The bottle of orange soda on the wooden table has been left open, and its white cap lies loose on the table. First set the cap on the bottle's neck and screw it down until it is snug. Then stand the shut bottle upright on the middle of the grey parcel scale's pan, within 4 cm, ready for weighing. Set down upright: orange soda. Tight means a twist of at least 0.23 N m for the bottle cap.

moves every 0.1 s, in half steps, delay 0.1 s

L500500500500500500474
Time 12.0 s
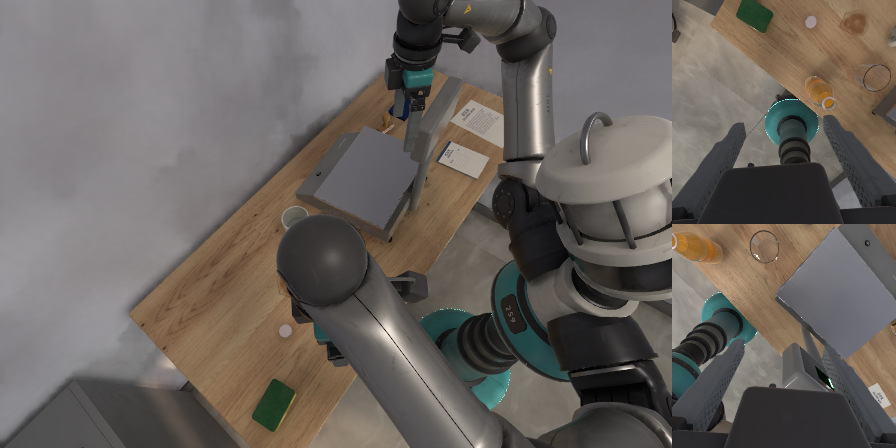C560 R523616363501600500488500599080e574588390 L492617274499600500488500599080e534589232

L497508503
L491524505501504502500e502500493
L479550509502508506500e503500485
L467576514502510509500e496510483
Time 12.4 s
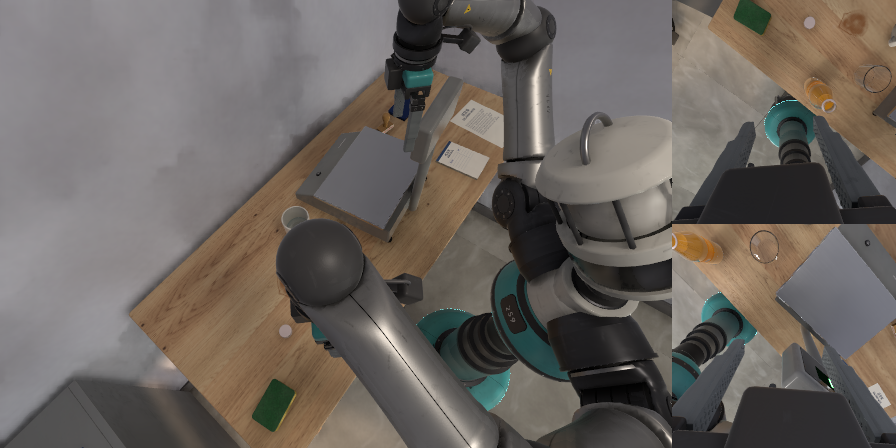C560 R523616363501600500488500599080e574588390 L491619275499600501490499599060e534590232

L461596519502512509500e483528483
L458602521503514510500
L458604521503516510500
L458606521503516510500
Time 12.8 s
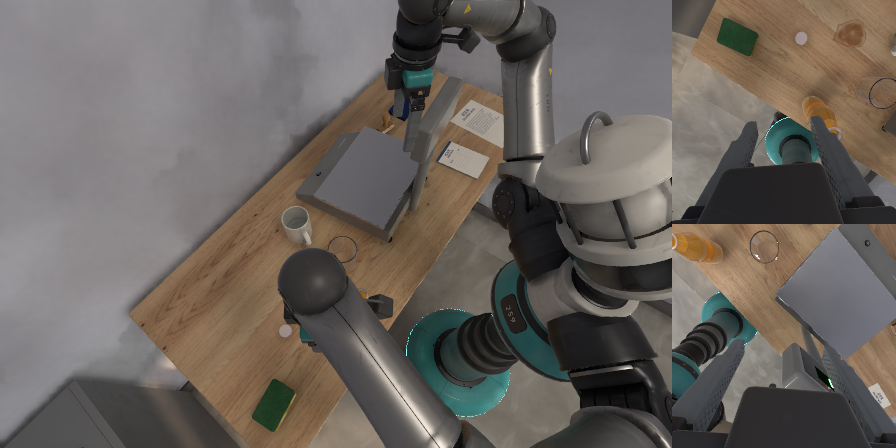C560 R523616363501600500488500599080e574588390 L482641279492600503500497600054e531595228

L456606523502516512500
L456604523503514513500
L459604523503514513500
L458604521502514512500
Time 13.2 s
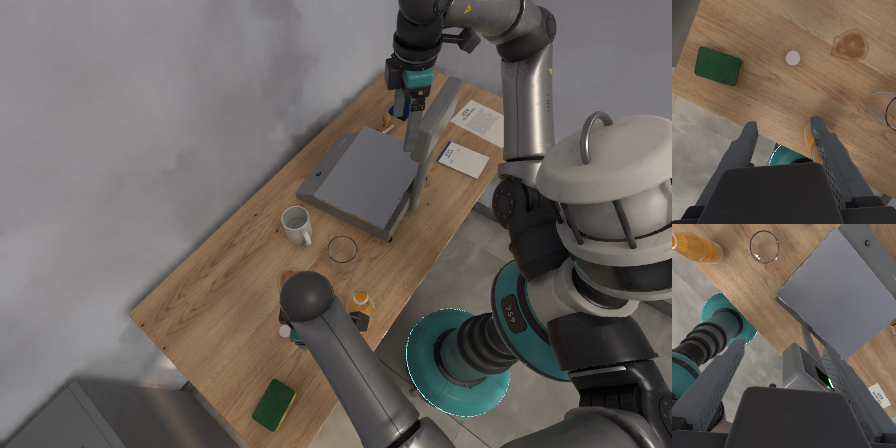C560 R523616363501600500488500599080e574588390 L472664284484599506511496599054e525606228

L456606523502516512500
L456604523502516512500
L458604521500514513500
L455604521500514513500
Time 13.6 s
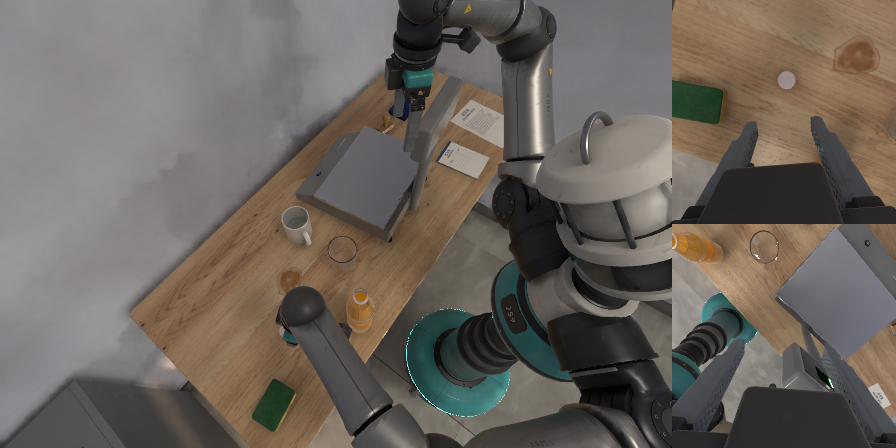C560 R523616363501600501488500599080e574588390 L463686289477597509523497597054e520619231

L457598520500514513500
L461592519500512513500
L469572515500510510500
L479548509499506506500
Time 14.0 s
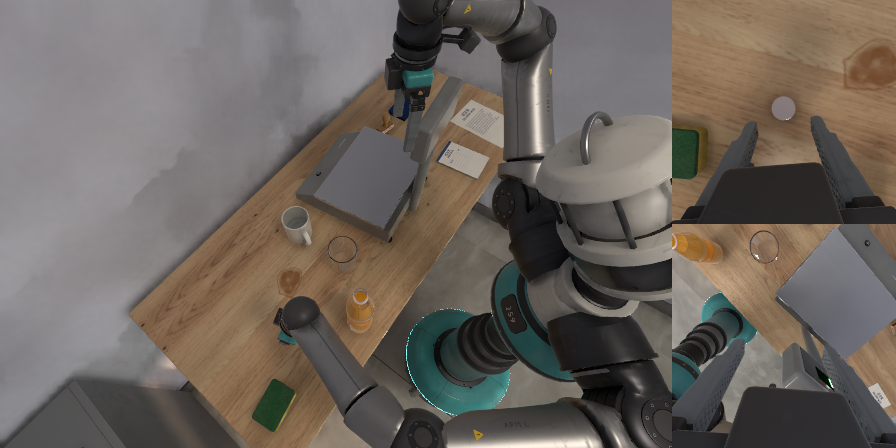C560 R523616363501600501488500599080e574588390 L455707293470595511532499595054e518633238

L488524504499502506500
hold
hold
hold
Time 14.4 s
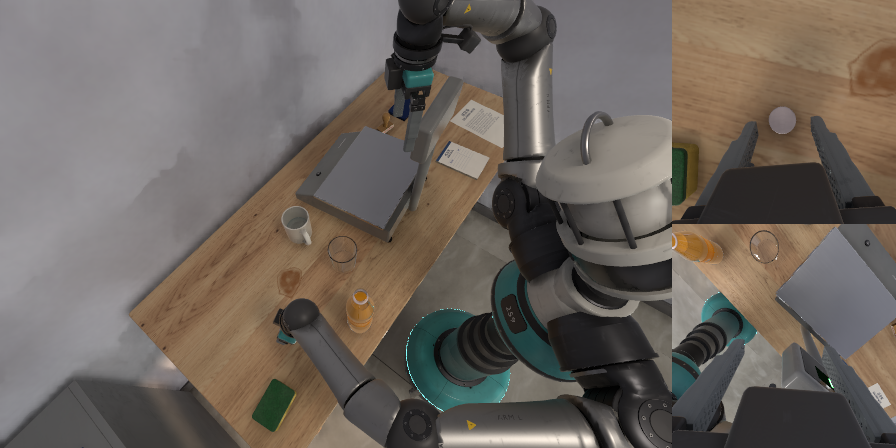C560 R523616363501600500488500599080e574588390 L453712294468594512534500594054e518637241

hold
L500500500500500500493
L497506500
L494514499
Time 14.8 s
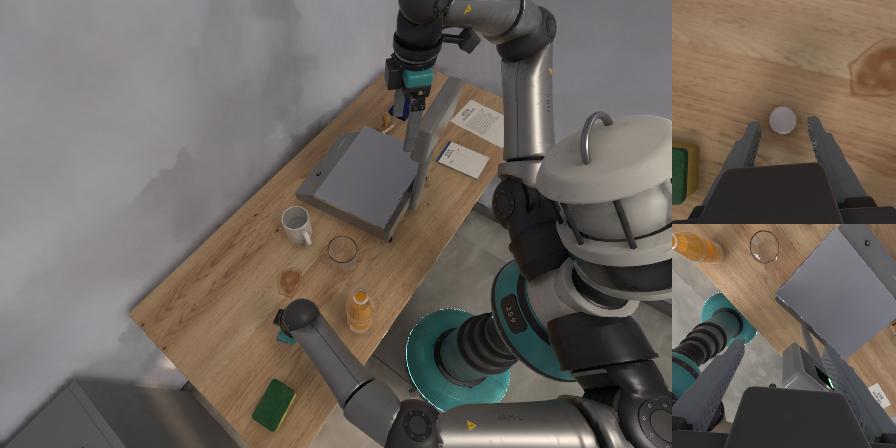C560 R523616363501600500488500599080e574588390 L452712294467594512534500594048e518637241

L494522502
L496528501
L496530501
L498526501
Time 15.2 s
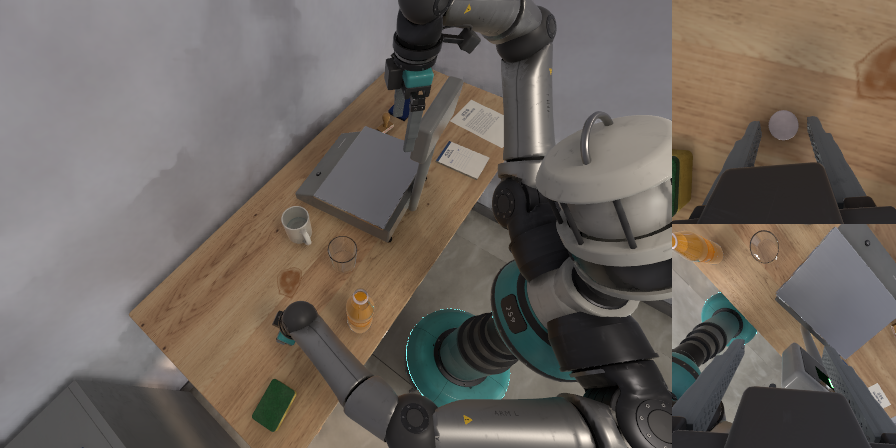C560 R523616363501600500488500599080e574588390 L451717294468594512534500594047e518640243

L498518501
L500510500
L500506500
hold
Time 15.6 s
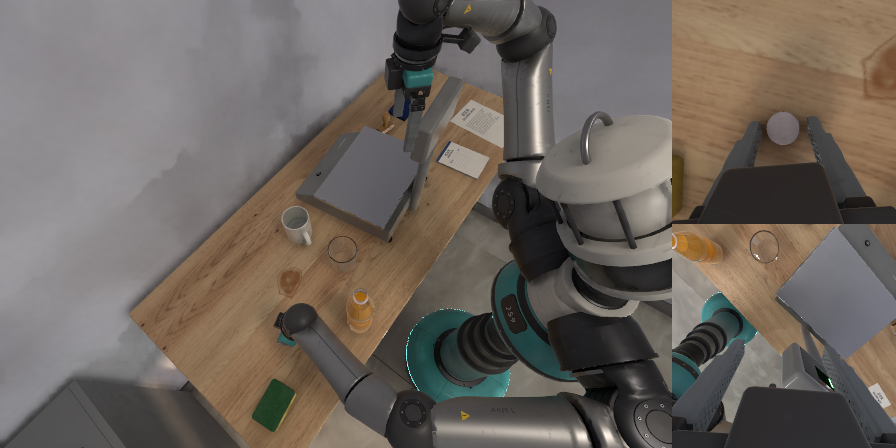C560 R523616363501600500488500599080e574588390 L451720295468594512534500594047e518643244

hold
hold
L500498500500500500492
hold
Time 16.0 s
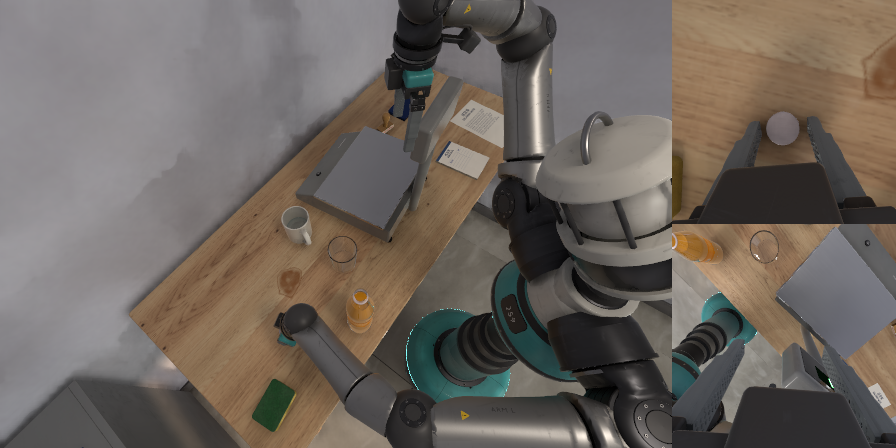C560 R523616363501600500488500599080e574588390 L451720295468594512534500594047e518643244

L500500500500500500492
L500500500500500500492
L500500500500500500492
L500500500500500500492
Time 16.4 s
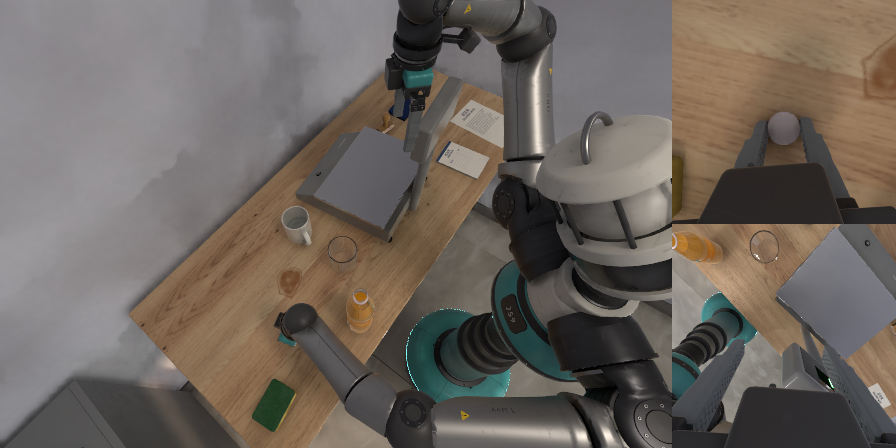C560 R523616363501600500488500599080e574588390 L451720295468594512534500594032e518643244

hold
L500500500500500500492
L503492500
L506480501
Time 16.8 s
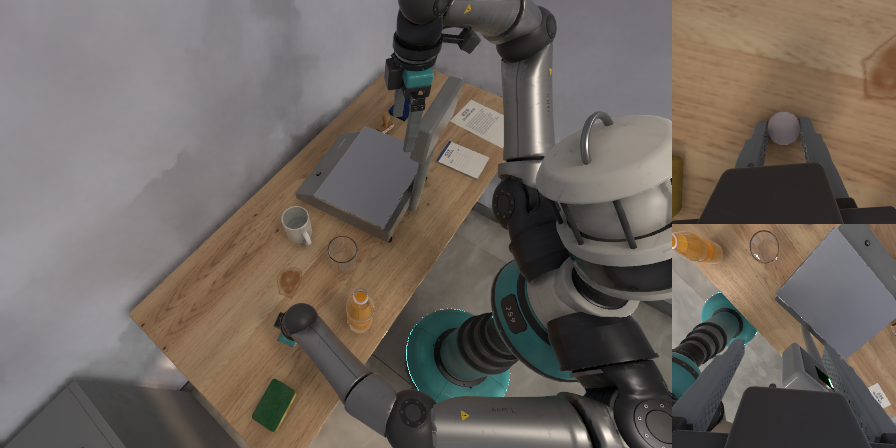C560 R523616363501600500488500599080e574588390 L451720295468594512534500594032e518643244

L511456501500502500500
L518428503500506497500
L524408504500506497500
L528400503500506500500
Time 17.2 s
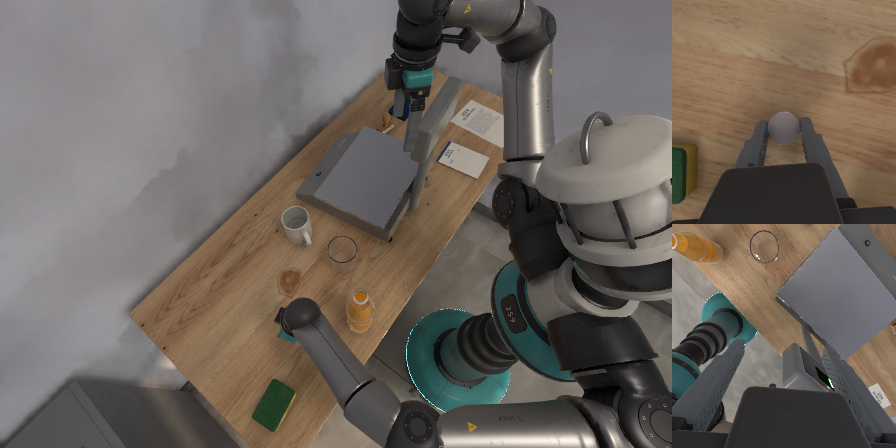C560 R523616363501600500488500599080e574588390 L454708295468594513537500593032e518637240

L528396503500506500500
L527394504500506497500
L531396506500506497500e513436484
L536400507500506500500e516434485
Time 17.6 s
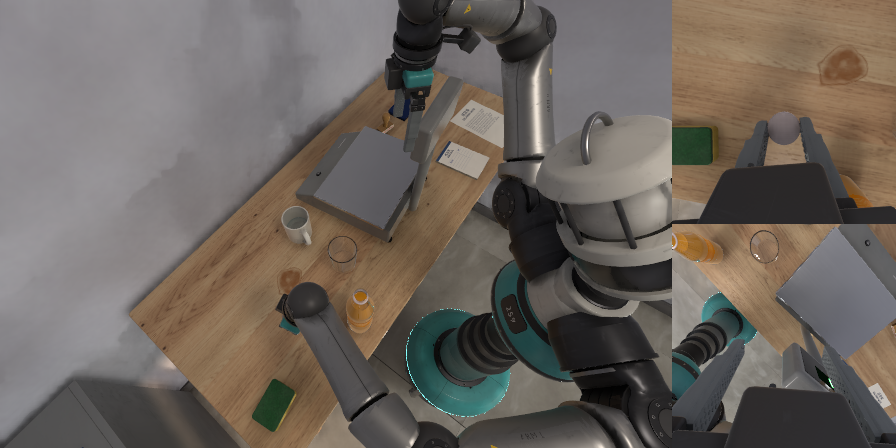C560 R523616363501600500488500599080e574588390 L460686296469594514541500591032e519623234

L546406506500508500500
L555414507499508498500
L564426509500508497500
L574440512502508499500
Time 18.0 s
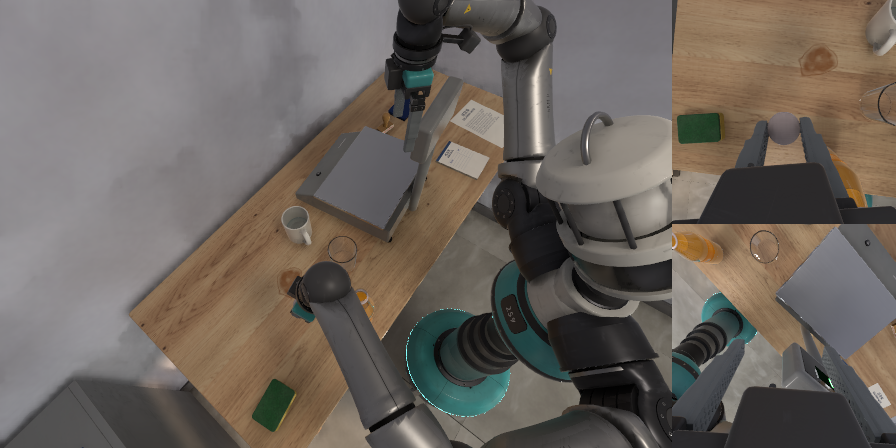C560 R523616363501600500488500599080e574588390 L471666297469594515546500589032e523610230

L584456511500508500500
L587472512499508498500
L584484511499508498500
L577496512502506499500
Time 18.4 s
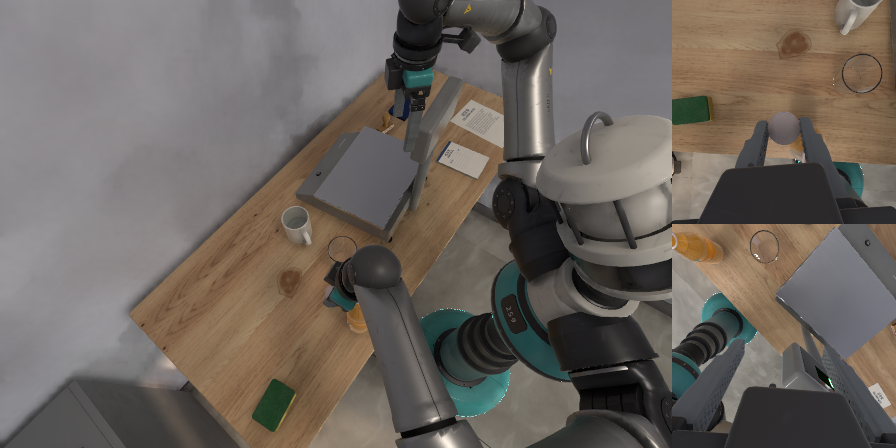C560 R523616363501600500488500599080e574588390 L489658300470594517551500586032e527603225

L562502509502504499500e512482493
L541502506499504498500
L523502502
hold
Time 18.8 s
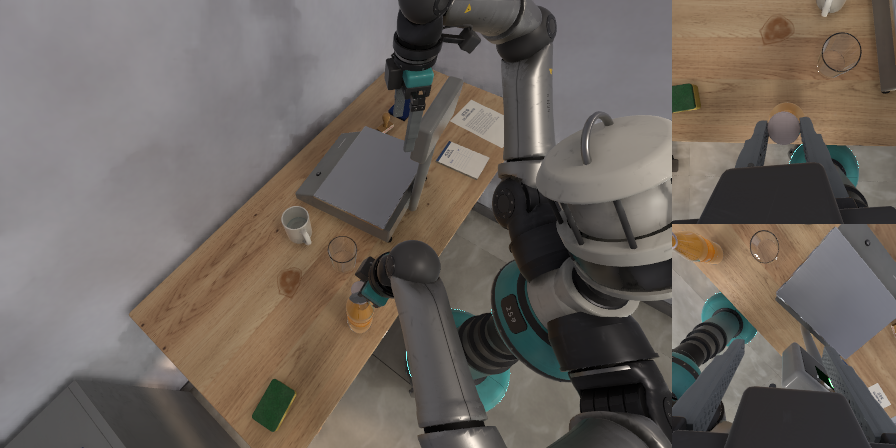C560 R523616363501600500488500599080e574588390 L500658301471594518554500584032e530599224

hold
hold
L497506500
L497514500
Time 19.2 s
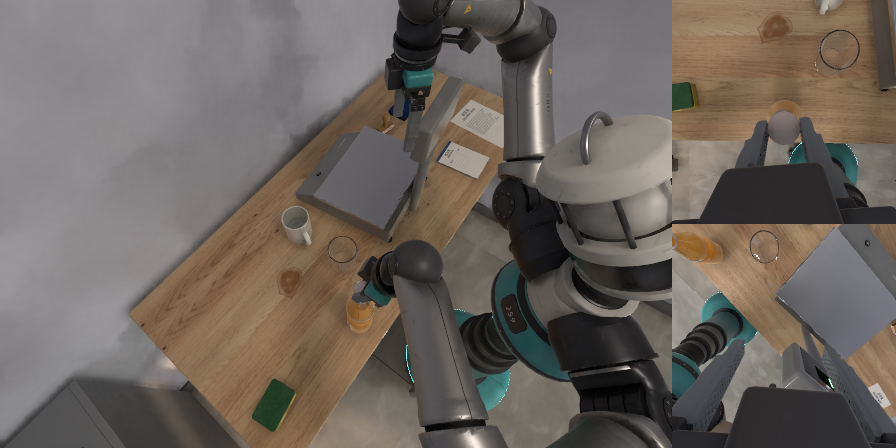C560 R523616363501600500488500599080e574588390 L501658301471594518554500584032e530599224

L497522500
L499524498
L499522498
L500518500
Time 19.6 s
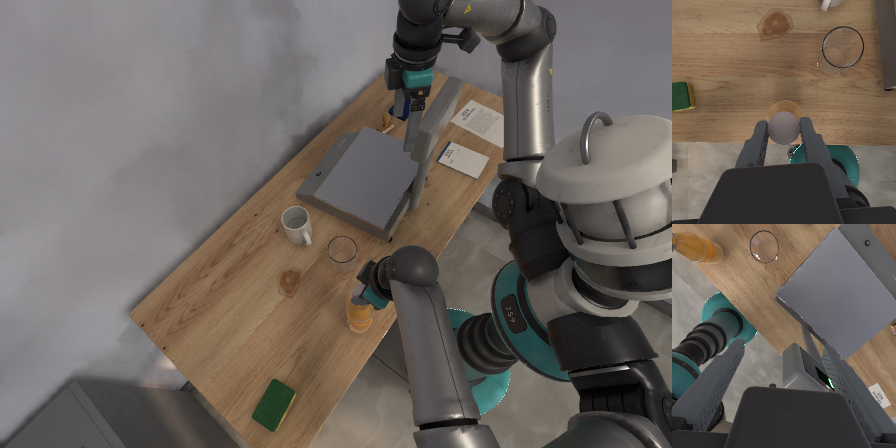C560 R523616363501600500488500599080e574588390 L500662301471594518554500584032e529601224

L500514500
L500508500
hold
L500504500502500499500
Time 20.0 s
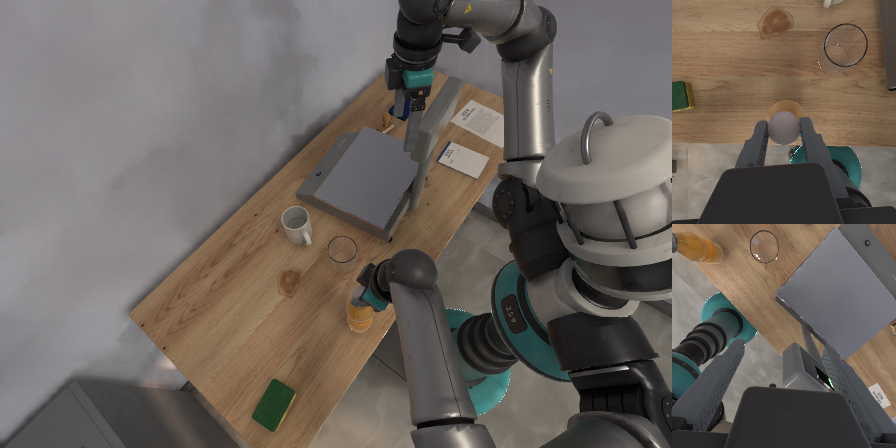C560 R523616363501600500488500599080e574588390 L500665301471594518554501584032e528602224

hold
hold
L501504502502500499540
L501504502502500499540
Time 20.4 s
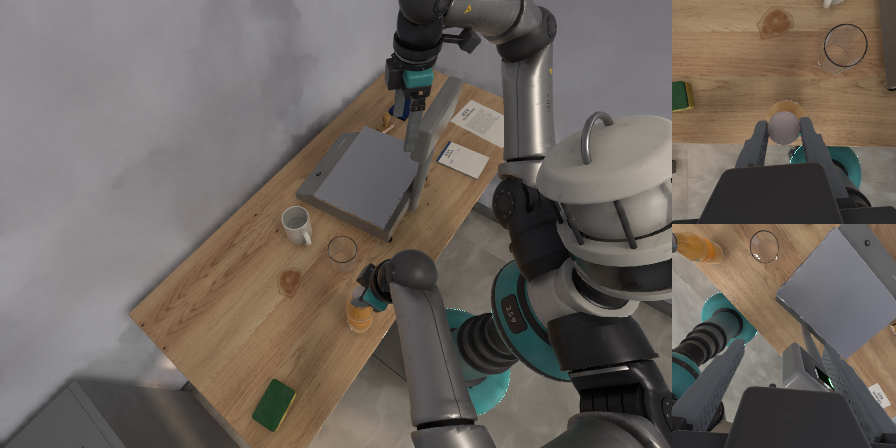C560 R523616363501600500488500599080e574588390 L500664301471594518554500584032e528602223

L500502500500500500540
L500498500500500500536
L500498500
hold
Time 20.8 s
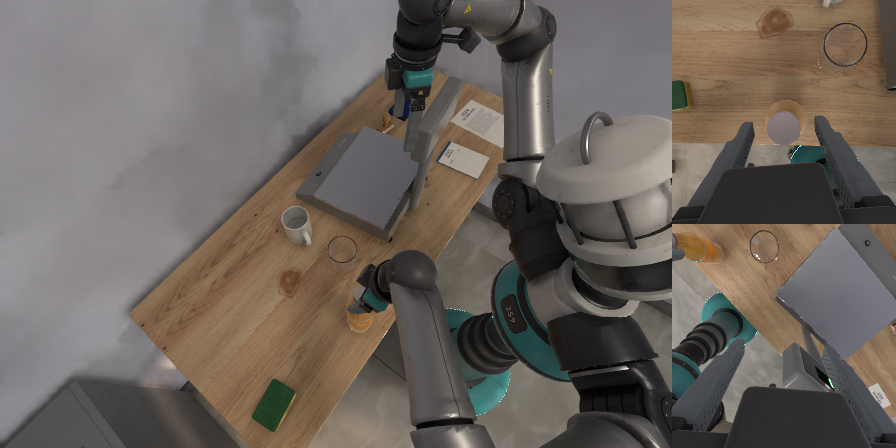C560 R523616363501600500488500599080e574588390 L500665301471594518554500584067e528602223

hold
hold
L500498500
L505490496501502502500
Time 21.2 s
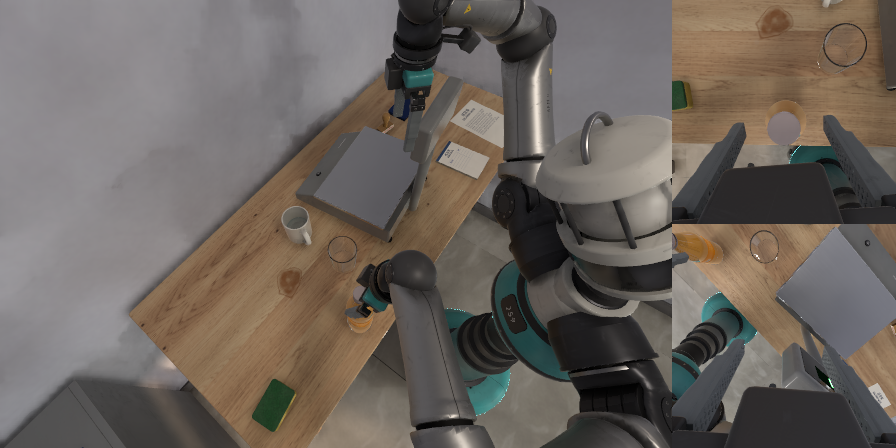C560 R523616363501600500488500599080e574588390 L500665301471594518554500584080e528602223

L514476491504504502500
L527458483507506502500
L535450477511510507500
L530484470521518514500
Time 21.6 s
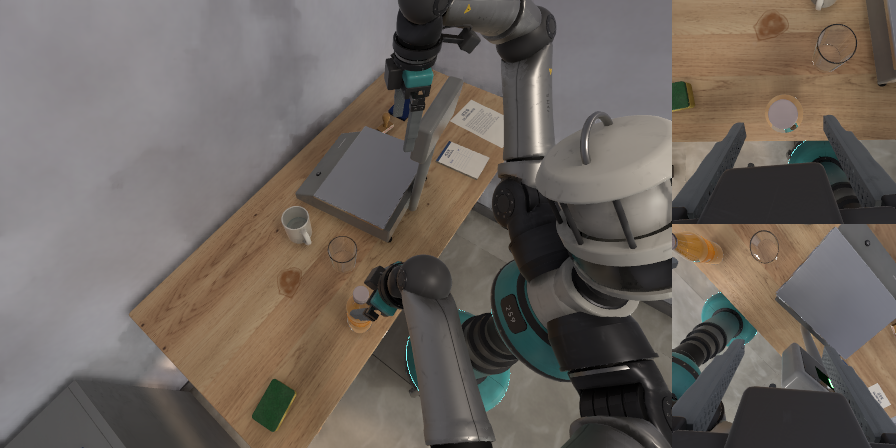C560 R523616363501600500488500599080e574588390 L504658298470593523557498582080e531601219

L519534466528528518500
L508570465532530523500
L503582472533530525500
L502588480533528527500e556610410
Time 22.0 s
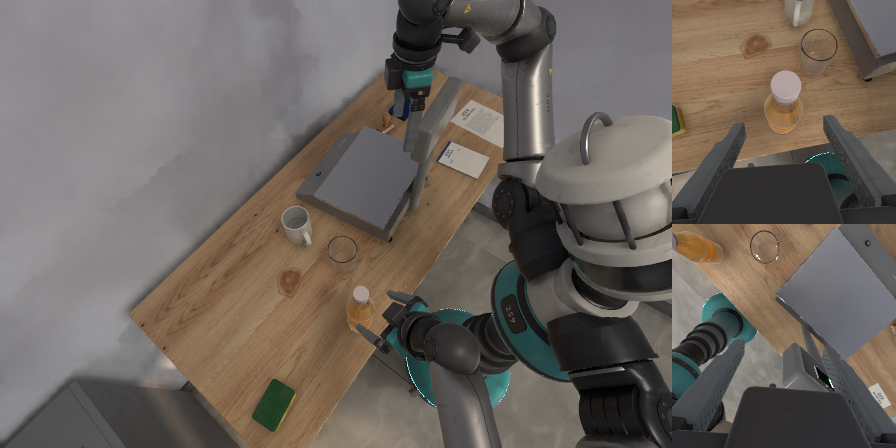C560 R523616363501600500488500599080e574588390 L507666292464580547572492569080e538612199

L502586483532526530500
L501578489531524532500
L501568494527520530500
L500550500519514523500
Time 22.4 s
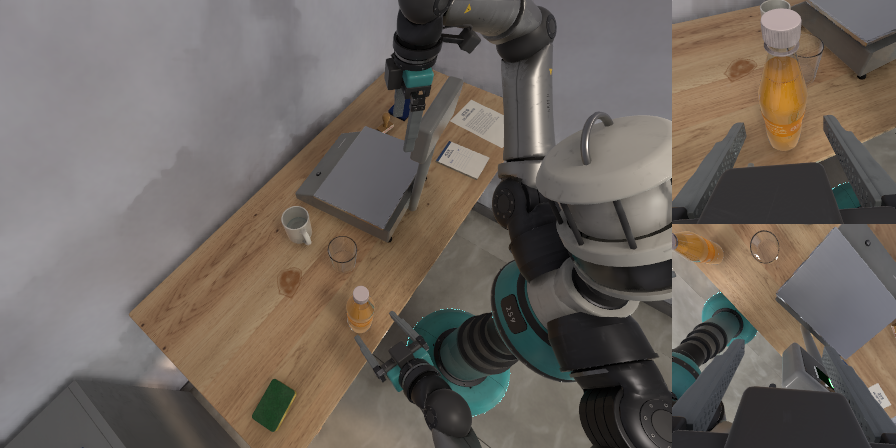C560 R523616363501600500488500599080e574588390 L507684288460558571585496552080e551635183

L500532500513508515500
L500512500506504508500
hold
hold
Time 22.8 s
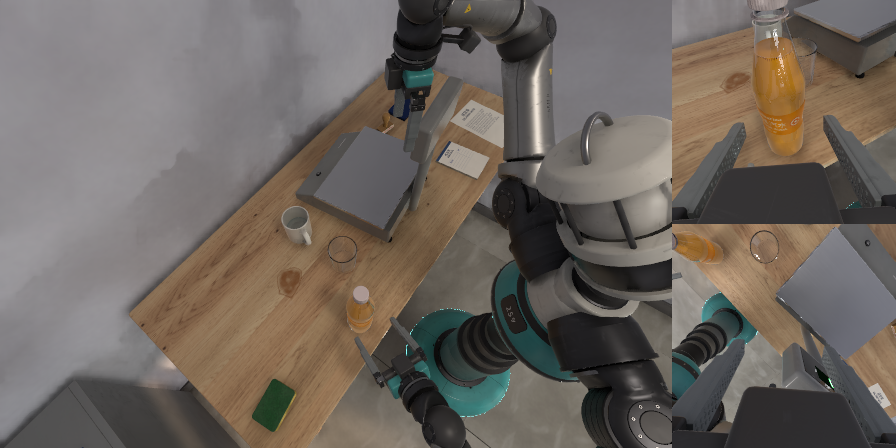C560 R523616363501600500488500599080e574588390 L508689288459548577588500547080e557645181

hold
L496502508
L490504516
L483508530
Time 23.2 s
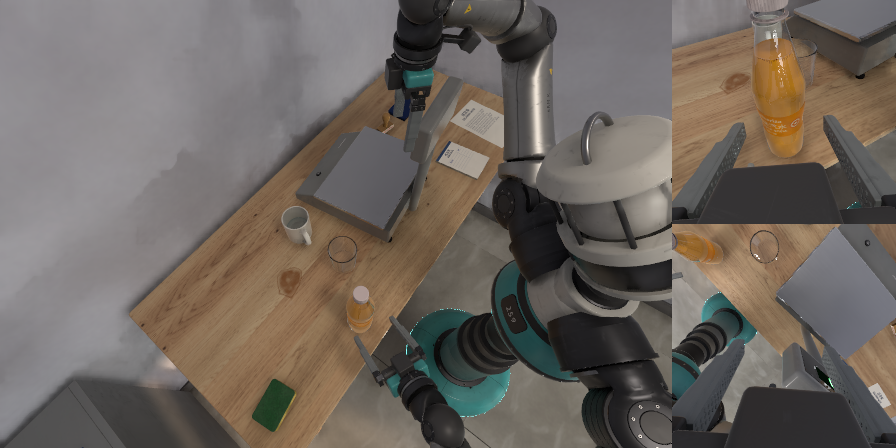C560 R523616363501600501488500599080e574588390 L507690289459548577588500547080e556645181

L478510539
L474514547
L469514551
L472512548
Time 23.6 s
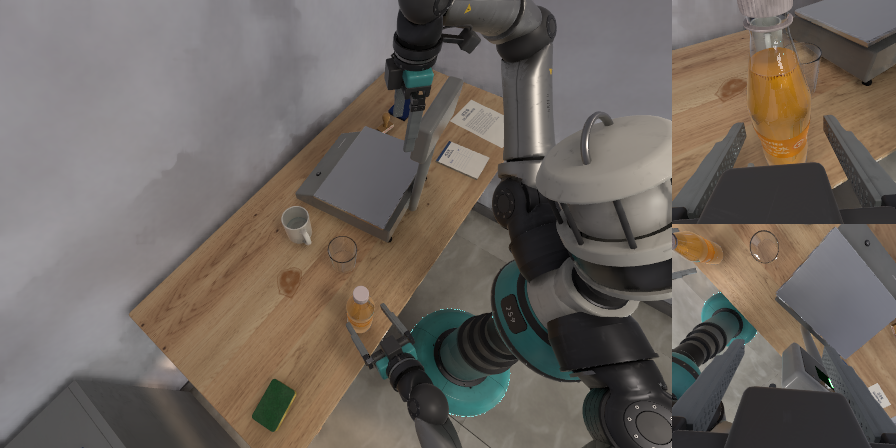C560 R523616363501600501488500599080e574588390 L502692298459548577588500547080e548650187

L476510540
L484508528
L490504516
L495502507
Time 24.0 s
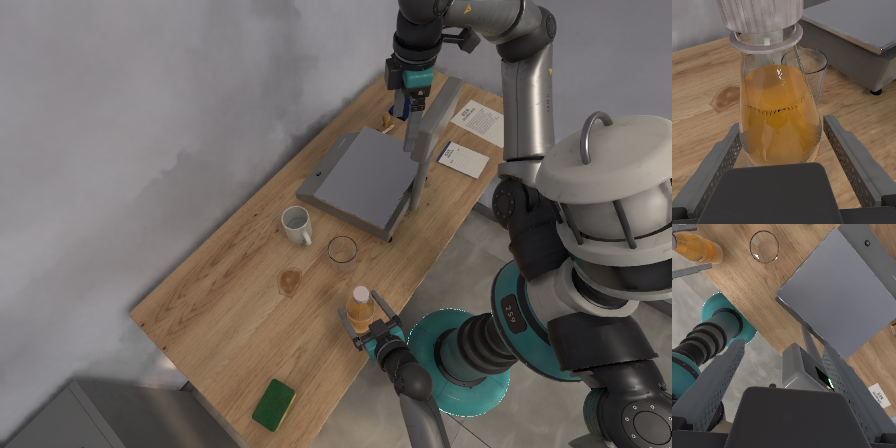C560 R523616363501600501488500599080e574588390 L498694306459548577588500547080e541654195

hold
L500500500
hold
L500500500500500500492
hold
L500500500500500500492
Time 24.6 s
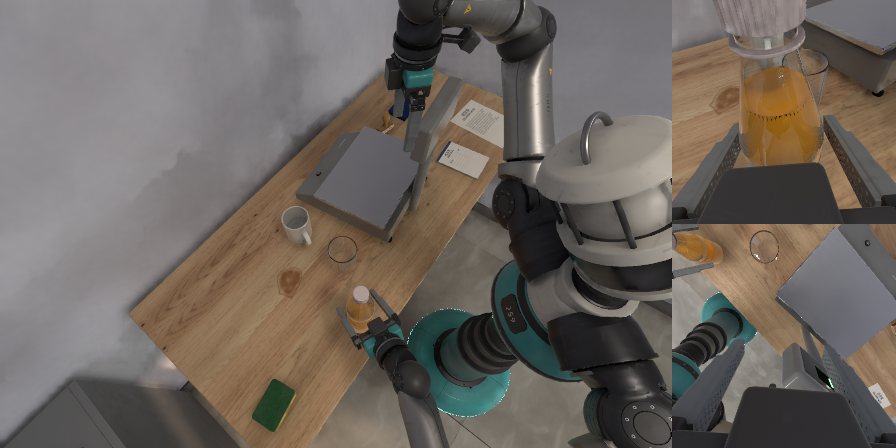C560 R523616363501600500488500599080e574588390 L497694307459548577588500547077e540654196

L500500500500500500492
L500500500500500500492
L500500500500500500492
hold
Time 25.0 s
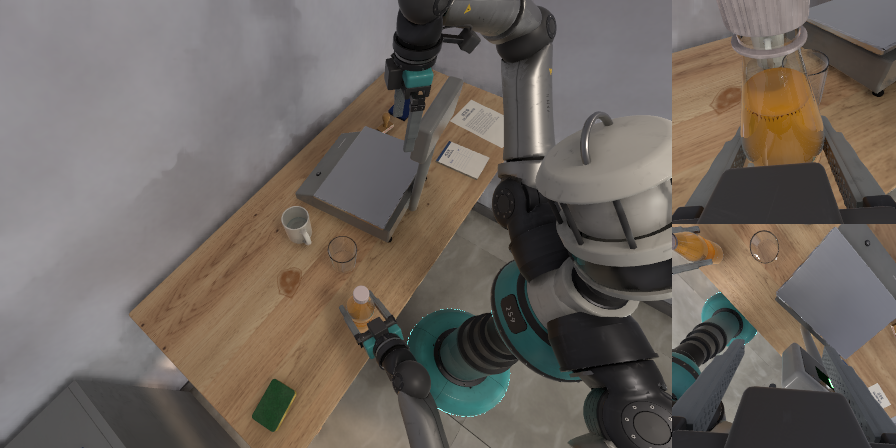C560 R523616363501600500488500599080e574588390 L497694307459548577588500547063e540654196

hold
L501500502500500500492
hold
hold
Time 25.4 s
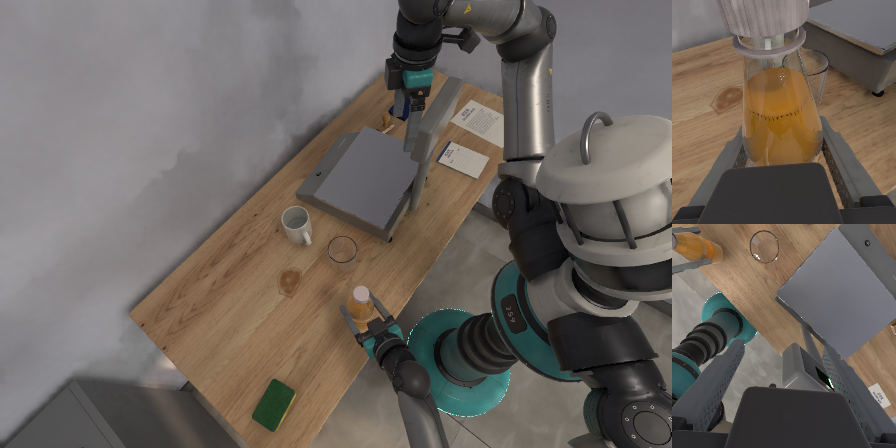C560 R523616363501600500488500599080e574588390 L497694307459548577588500547061e540654196

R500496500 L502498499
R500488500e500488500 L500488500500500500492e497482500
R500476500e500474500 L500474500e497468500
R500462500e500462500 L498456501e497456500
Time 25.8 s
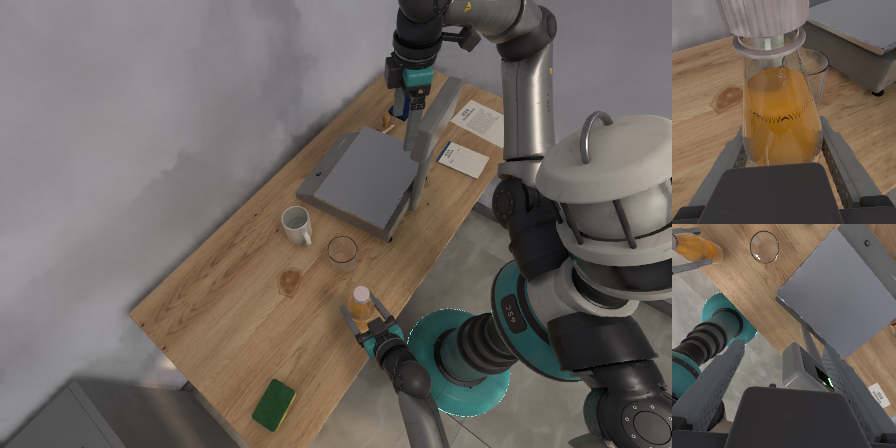C560 R523614363501600500488500599080e574587390 L497694306459549577588499547061e540653196

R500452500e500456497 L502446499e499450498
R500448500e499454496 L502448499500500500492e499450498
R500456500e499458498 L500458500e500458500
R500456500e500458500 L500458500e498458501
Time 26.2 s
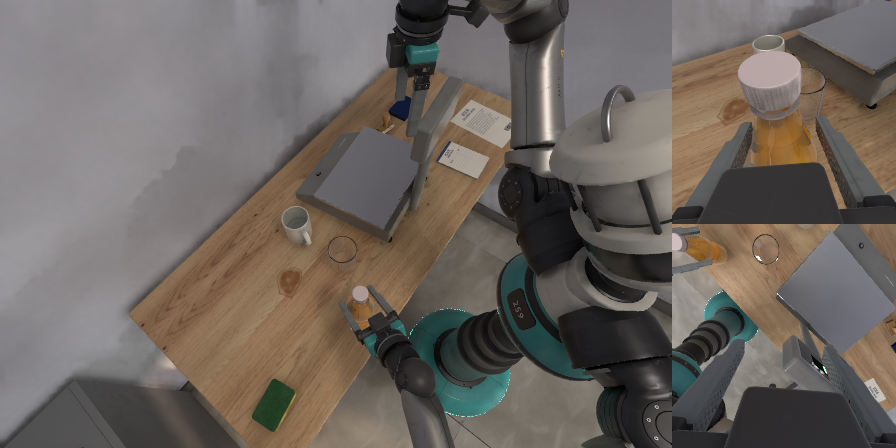C560 R522606363501600500488500599080e574578390 L497684307459548577588500547064e540643196

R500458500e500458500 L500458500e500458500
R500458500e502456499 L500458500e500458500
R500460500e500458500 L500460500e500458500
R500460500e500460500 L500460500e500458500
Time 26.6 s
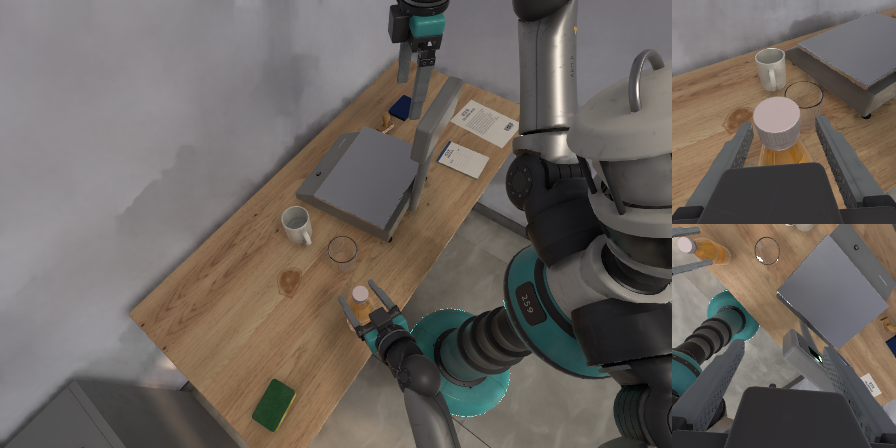C560 R523596363501600500488500599080e574569389 L497674307459548577588500547064e540634196

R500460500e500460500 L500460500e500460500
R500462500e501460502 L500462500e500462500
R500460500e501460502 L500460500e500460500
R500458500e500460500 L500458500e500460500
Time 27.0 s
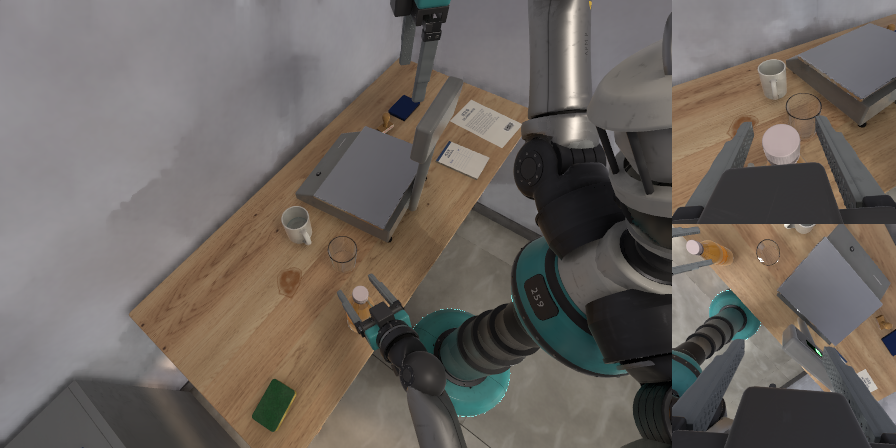C560 R523588363501600500488500599080e574560389 L497666307459548577588500547064e540625196

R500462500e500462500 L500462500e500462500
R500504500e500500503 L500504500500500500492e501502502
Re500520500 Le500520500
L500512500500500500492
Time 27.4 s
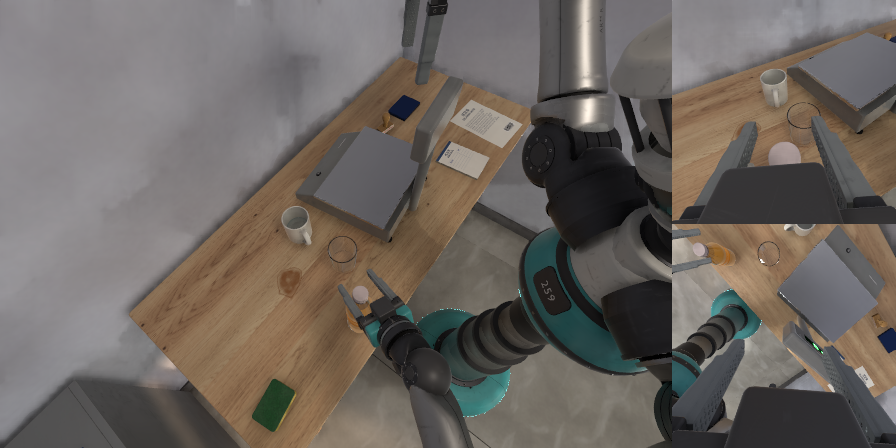C560 R523582363500600501488499599080e574554390 L497660307459548577588500547052e540620196

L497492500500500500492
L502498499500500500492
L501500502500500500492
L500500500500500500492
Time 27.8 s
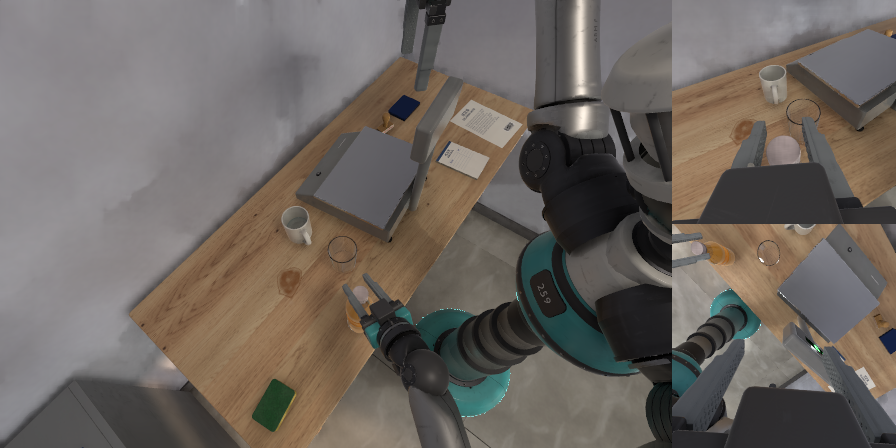C560 R523583363501600501488500599080e574556389 L497661307459548577588500547036e539621196

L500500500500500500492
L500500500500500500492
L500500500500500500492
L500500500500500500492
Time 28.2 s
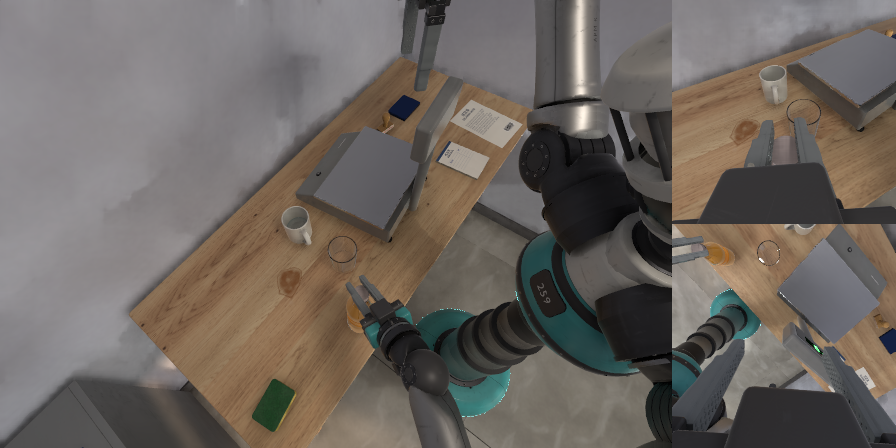C560 R523583363501600500488500599080e574556389 L497661307459548577588500547020e540621196

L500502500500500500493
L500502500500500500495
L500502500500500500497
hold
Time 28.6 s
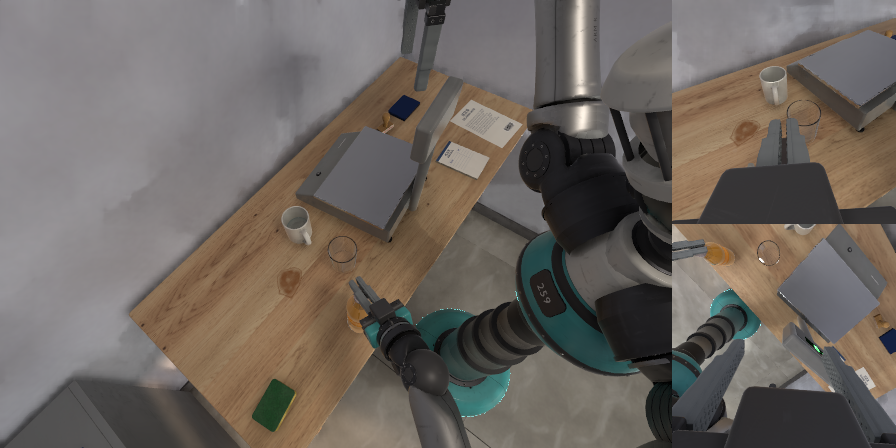C560 R523583363501600500488500599080e574556389 L497661307459548577588500547005e540621196

hold
L502504499499500498540
L502502499499500498540
L502502499499500498540
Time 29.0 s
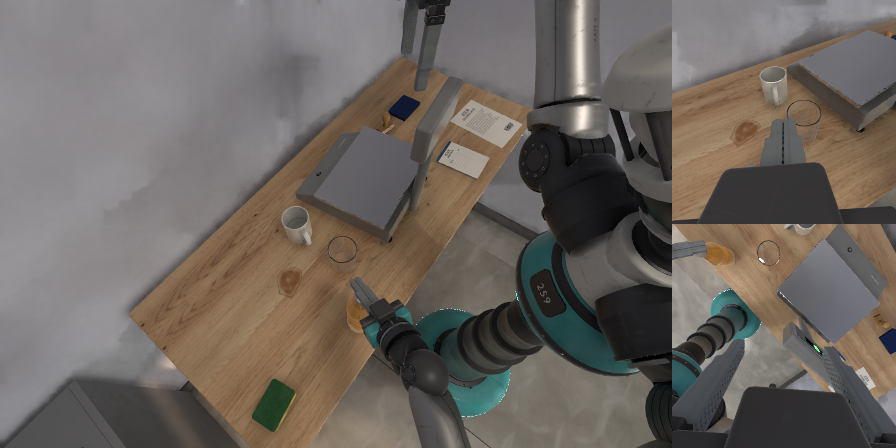C560 R523583363501600500488500599080e574556389 L497661307459548577588500547000e540621196

L500502500500500500540
L500502500500500500540
L499502498500500500540
L499504498499500498540
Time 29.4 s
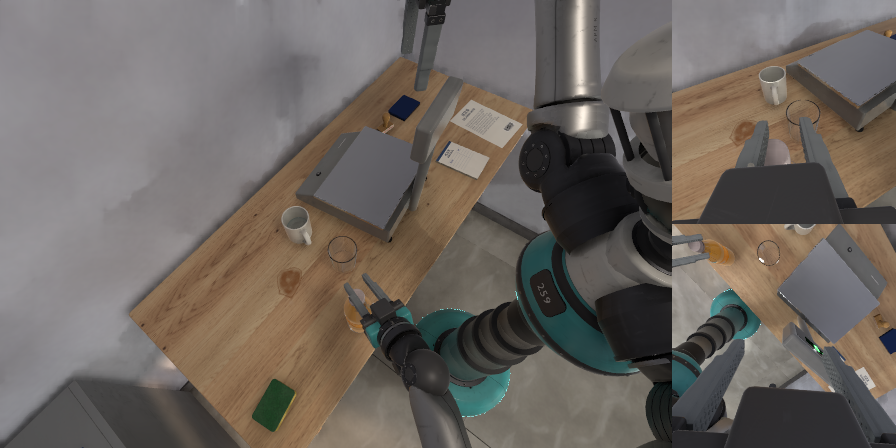C560 R523583363501600500488500599080e574556389 L497661307459548578588500547036e540621196

L499504498499500498535
L500504500
hold
hold
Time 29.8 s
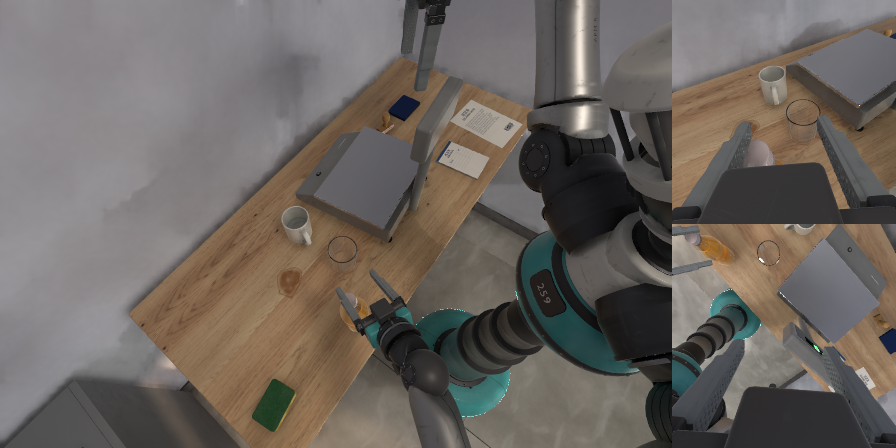C560 R523583363501600500488500599080e574556389 L497661307459548577588500547072e539621196

hold
L500506500
L500512500
L502526499
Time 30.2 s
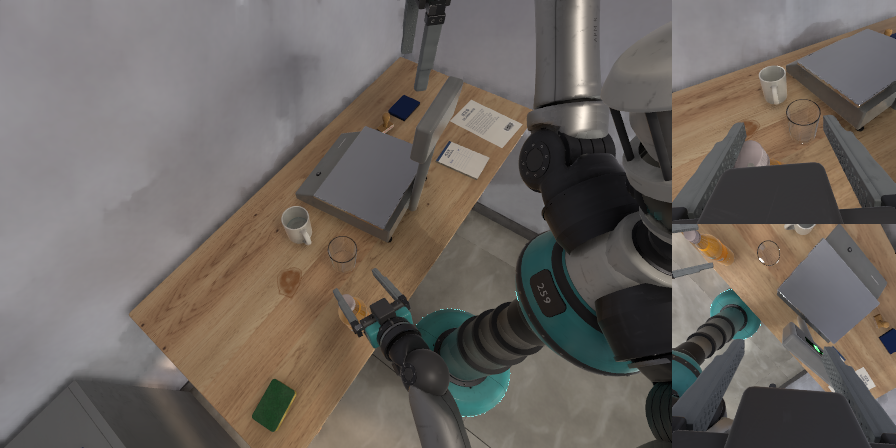C560 R523583363501600500488500599080e574556389 L497661307459548577588501547080e539621196

L505546496
L506570495e517548505
L506594492e520558509
L508620491
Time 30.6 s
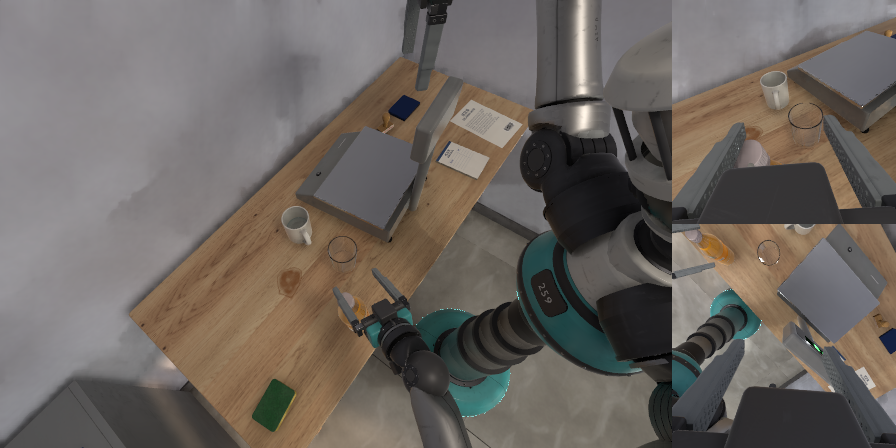C560 R523583363500600500488500599080e574556390 L497662308457543579589506545080e541626196

Re505494496 L496502501500500497500
L500498497
hold
hold
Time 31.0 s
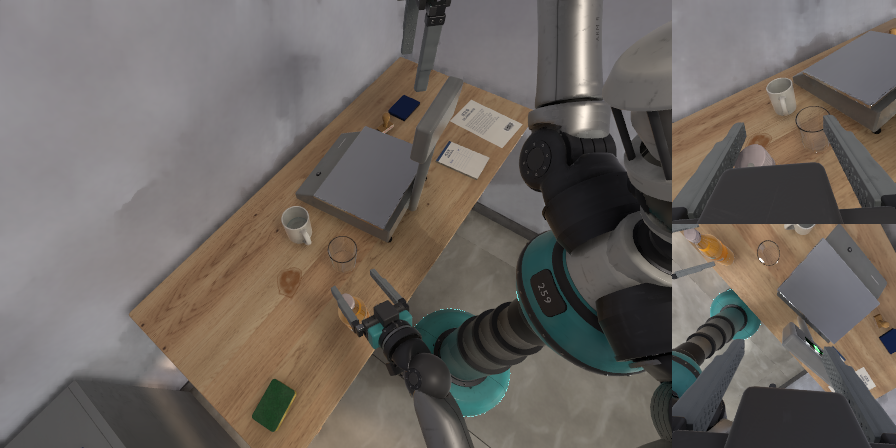C560 R522583363501600501488500599080e575555389 L496662308454539580589513544080e544630196

hold
hold
hold
hold
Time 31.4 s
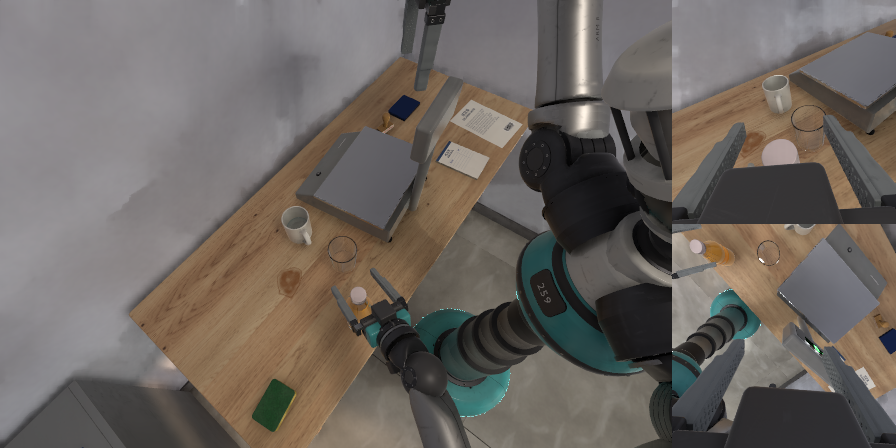C560 R522583363501600501488500599080e575555389 L496662308456541580589508545080e543628196

hold
hold
hold
hold
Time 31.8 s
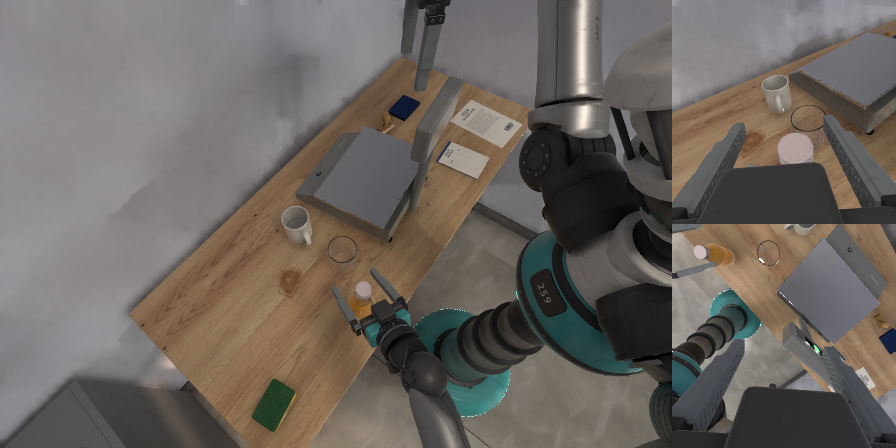C560 R523583363501600500488500599080e575555389 L496662308456541580589508545080e543628196

hold
hold
hold
hold
